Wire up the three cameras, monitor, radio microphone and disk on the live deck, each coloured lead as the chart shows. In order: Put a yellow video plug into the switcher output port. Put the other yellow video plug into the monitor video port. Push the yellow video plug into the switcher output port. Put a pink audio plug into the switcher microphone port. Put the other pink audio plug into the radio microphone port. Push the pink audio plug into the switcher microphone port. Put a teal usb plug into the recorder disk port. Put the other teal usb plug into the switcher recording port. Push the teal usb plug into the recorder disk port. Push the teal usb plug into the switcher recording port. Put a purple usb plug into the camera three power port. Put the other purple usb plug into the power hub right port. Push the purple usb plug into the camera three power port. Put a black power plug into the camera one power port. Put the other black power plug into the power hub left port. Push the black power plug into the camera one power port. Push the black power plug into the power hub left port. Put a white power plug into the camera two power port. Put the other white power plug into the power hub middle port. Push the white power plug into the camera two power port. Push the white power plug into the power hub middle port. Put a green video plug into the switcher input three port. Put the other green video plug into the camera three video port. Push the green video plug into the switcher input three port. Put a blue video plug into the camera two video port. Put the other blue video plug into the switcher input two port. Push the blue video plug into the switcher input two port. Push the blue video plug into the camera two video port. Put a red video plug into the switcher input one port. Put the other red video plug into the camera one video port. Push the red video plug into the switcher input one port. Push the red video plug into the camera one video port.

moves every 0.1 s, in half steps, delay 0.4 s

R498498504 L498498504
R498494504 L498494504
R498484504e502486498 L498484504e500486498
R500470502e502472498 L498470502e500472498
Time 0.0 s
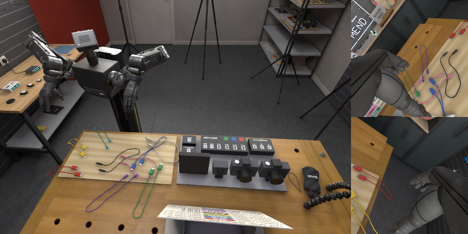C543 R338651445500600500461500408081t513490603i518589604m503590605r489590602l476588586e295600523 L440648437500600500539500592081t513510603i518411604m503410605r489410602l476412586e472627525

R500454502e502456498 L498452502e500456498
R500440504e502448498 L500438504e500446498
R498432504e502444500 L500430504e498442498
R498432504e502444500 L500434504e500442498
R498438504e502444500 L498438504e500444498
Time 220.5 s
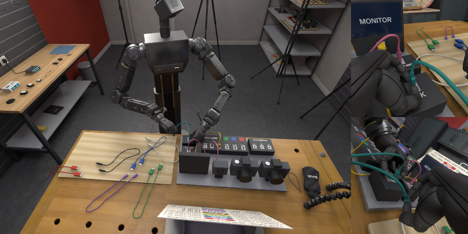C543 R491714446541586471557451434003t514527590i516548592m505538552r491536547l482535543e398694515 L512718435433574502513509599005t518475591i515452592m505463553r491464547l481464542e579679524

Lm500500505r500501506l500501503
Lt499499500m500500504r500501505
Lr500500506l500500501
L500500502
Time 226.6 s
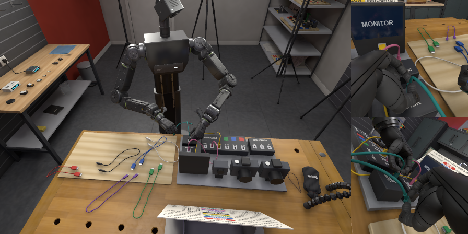C543 R491714446541586471557451434003t515527590i516548592m505538552r491536547l482535543e398694515 L511713436433574506509501600000t516470589i516457591m506462553r492464547l482465543e580676522

Li499497500r500500502l500500502
L500498504t500501500
Lr500500502
Ll500500501
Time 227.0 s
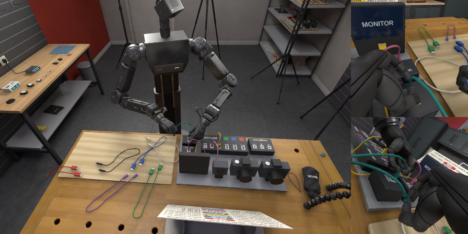C543 R492714446541586471557451434003t515527590i516548592m505538552r491536547l482535543e398694515 L512712436433574506509500600006t515474590i516447592m506464560r492465552l482467548e580676522

hold
R502486494502500500500 L506488502r500501501
R506464480510504500500 L518470500e516480496
R522438462518508500500 L542456502500500498500
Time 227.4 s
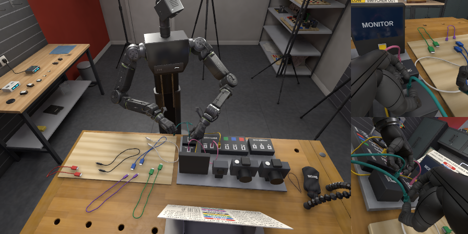C543 R491714446541586471557451434003t515527590i516548592m505538552r491536547l482535543e398694515 L512712436433574506509500600009t515476590i515445592m506464562r492466554l482467550e580676522

R544418446528512498500 L572450509502502494500
R572412439534514496500 L598458521504502492500
R600416439538514492500i501494496 L618470529504502490500
R622432445540518488500t500506498i501492495 L626484537506502488500
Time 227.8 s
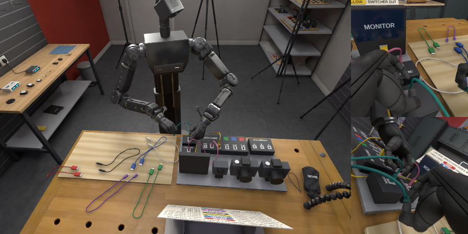C543 R492712445541587473556452433003t515527590i516548592m505538552r491536547l482535543e398693514 L513710436433574506509500600009t515476590i515445592m506464562r492466555l482467550e581675522

R638452451542524482500t500507497e645464421 L630496541506504486500
R638476457542536476500t501509496i502491494e631458433 L630502543506504484500
R624502461544546470500t501510496i502490494e622468461 L630504545506504484500
R598530469542556466500t502511495i502489493e612494501 L628506543506504484500
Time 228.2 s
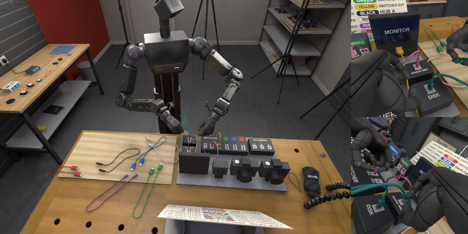C543 R503699435542590486550465421003t515527590i516548592m505538552r491536547l482535543e410691501 L528704439436577508510498600009t515476590i515445592m506464562r492466555l482467550e589669526

R566556477542566460500e598518537 L624506543506504486500
R544574484536564464500t502512495i500488493e572522541 L612504539504504486500
R534580486526554472500e550508522 L594502533504504488500
R526568490514536482500e532496506 L568502525
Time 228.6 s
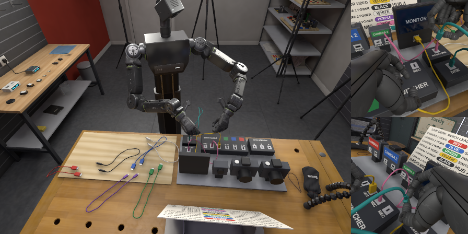C543 R527696428553585500526483405003t514527590i518547591m505538552r491536547l482535543e436685490 L552704446444582512511494599009t515476590i515445592m506464562r492466555l482467550e599662537

R516544492t501513494e518492498 L538502514
R506520496502508496500
R500506500t501511495i501489494 L504498504500500498500
Rt501508497i501492496
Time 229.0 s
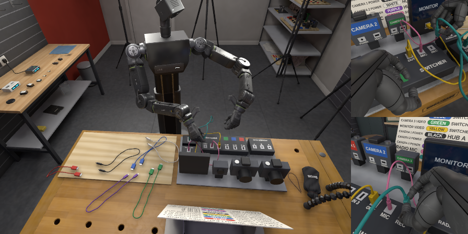C543 R535707425566575496495499400003t515527591i516547592m505538552r491536547l482535543e445687494 L568705452449585514513491599009t515476590i515445592m506464562r492466555l482467550e602658542

Rt501506497i499493496
hold
hold
hold
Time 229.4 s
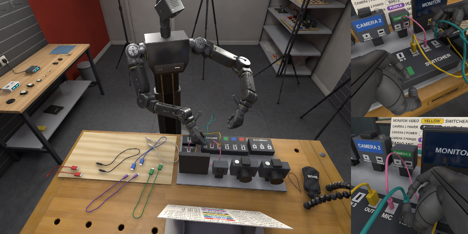C543 R536710424567574494492500400002t514527591i519547592m505538552r491536547l482535543e446686494 L571706453450585515513490599009t515476590i515445592m506464562r492466555l482467550e602657543

hold
L496498502
hold
hold
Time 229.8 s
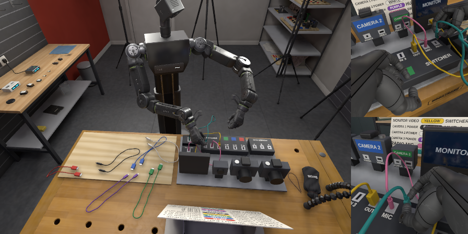C543 R536710424567574494492500400003t514526591i515547592m505538552r491536547l482535543e446686494 L571706453450585515513490599009t515476590i515445592m506464562r492466555l482467550e603657543

hold
R496502502500504496500
R496506500498506492500e496504502
R496510500498508486500
R496512500498510482500e490508506
R494512500498510480500
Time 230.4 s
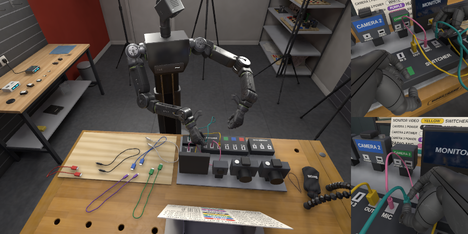C543 R536710424567574494492500400003t514526591i515547592m505538552r491536547l482535543e446686494 L571706453450585515513490599009t515476590i515445592m506464562r492466555l482467550e603657543

R494514502498510482500
R496512502498508486500
R498510502
R498508500
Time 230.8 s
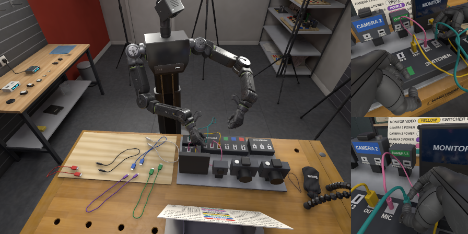C543 R536712424571569490487500401003t514526590i515547592m505538552r491536547l482535543e445688495 L571706453450585515513490599009t515476590i515445592m506464562r492466555l482467550e603657543

R498510500t501508497i501492496e498496494
R498510500t501507497i501493496e494492488
R498510502t501508497i501492496e492492486
R498512500t501510496i502491495
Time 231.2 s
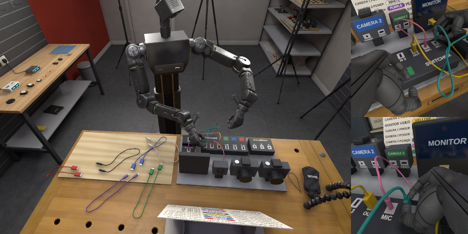C543 R535713424575565487483500401003t514526590i515547592m505538552r491536547l482535543e445689497 L571706453450585515513490599009t515476590i515445592m506464562r492466555l482467550e603657543

R498512500t501511496i502490494
Rt501512495i502489493
Rt501513494i502488492
Ri502487492 L498500500
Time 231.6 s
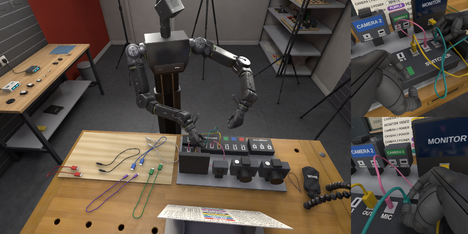C543 R536714424575564487483500402003t514527590i515547592m505538552r491536547l482535543e444688496 L571706453450585515513490599009t515476590i515445592m506464562r492466555l482467550e603657543

Rt501514494
hold
hold
hold
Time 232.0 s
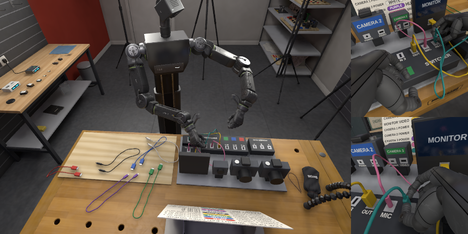C543 R536715424575565487483500402003t515527590i517547592m505538552r491536547l482535543e444688495 L571705453450585515513490599009t515476590i515445592m506464562r492466555l482467550e602657543

hold
hold
R496508502498494504500t502516492i503485491
R496508502498488508500t502519489i504483488
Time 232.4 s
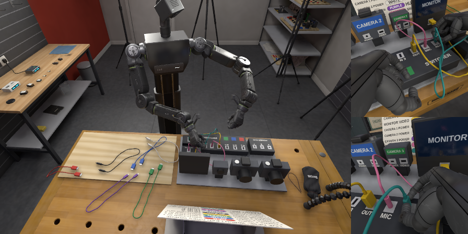C543 R536715423575564487483500402003t515526591i515547592m505538552r491536547l482535543e444688495 L571706453450585515513490599009t515476590i515445592m506464562r492466555l482467550e602657543

R496512500498488510500t502520489i504482487
R496516500
R496520500
R496522502
hold
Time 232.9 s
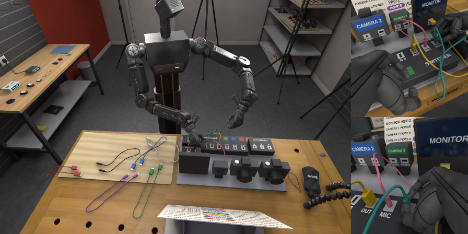C543 R536715424573567489487499401003t515527591i516547592m505538552r491536547l482535543e443687494 L571706453450585515513490599009t515476590i515445592m506464562r492466555l482467550e602657543

hold
R498516502
hold
hold
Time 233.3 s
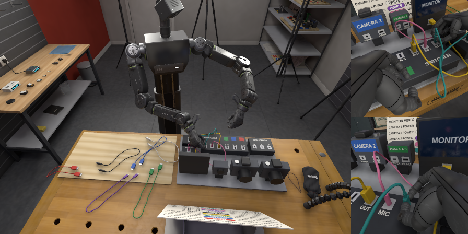C543 R535716423573568490488498401003t517527591i516547592m505538552r491536547l482535543e443687493 L571706453450586515513490599009t515476590i515445592m506464562r492466555l482467550e602657543

hold
R498506502
R496500502t500515492i503488491m500500502r500500501l500500501
Rt498505497i500499497m500500505r500498505l501498504
R496500502t498497500i499508499m500498507
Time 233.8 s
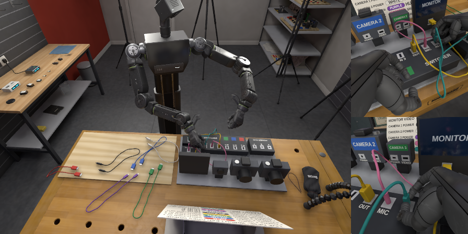C543 R535717423572569490488498401003t517527591i516547592m505538552r491536547l482535543e444687493 L571706453450585515513490599009t515476590i515445592m506464562r492466555l482467550e602657543

Rt498496500i499509500m500499505r500499506l501498506
Rt498495501i499508501r500500504l500499505
Rt499497500i499503500m500501504r500500503l500500505
Rt500499500
Ri500499500
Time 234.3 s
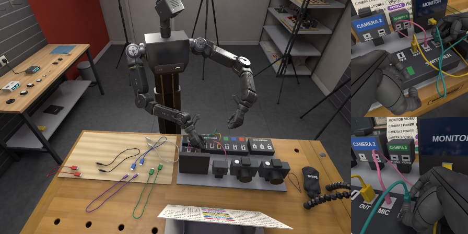C543 R535716424572569490488498401005t515526590i515551591m506536558r491534551l482533546e443687493 L571706453450585515513490599009t515476590i515445592m506464562r492466555l482467550e603657543

hold
R498496502500500500500
R500486504502498504500
R502476504502496508500l499500500
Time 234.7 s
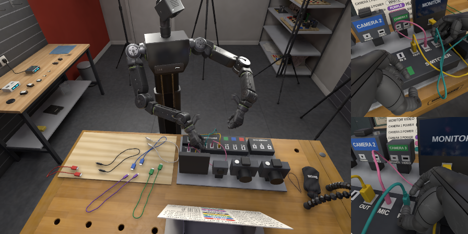C543 R535716424572569490488498401011t514523590i514556591m506537563r491534555l482533551e443687494 L571706453450585515513490599009t515476590i515445592m506464562r492466555l482467550e603657543

R504466504504494512500l500500499
R502466504504496512500
hold
Rl500500499
R498494502500498502500
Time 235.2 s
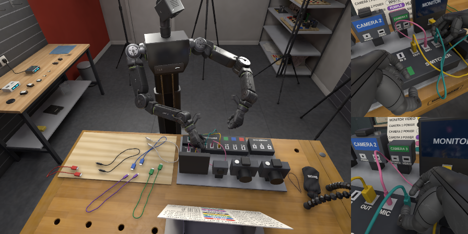C543 R536714424570571492489499401011t514523590i514556591m506537563r491534555l482533551e443686492 L571706453450585515513490599009t515476590i515445592m506464562r492466555l482467550e603657543

hold
hold
hold
Rt500503500i500497500
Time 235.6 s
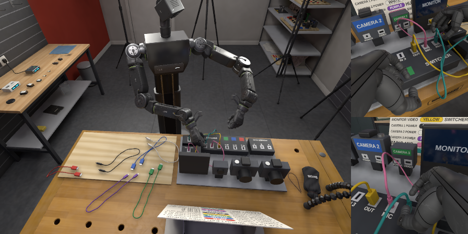C543 R536711424567574494490500400011t514523590i514556591m506537563r491534555l482533550e444684491 L571706453450585515513490599009t515476590i515445592m506464562r492466555l482467550e603657543

Rt500505500i500495500
hold
Ri500495500
Ri500495500
Rt500501500i501495500
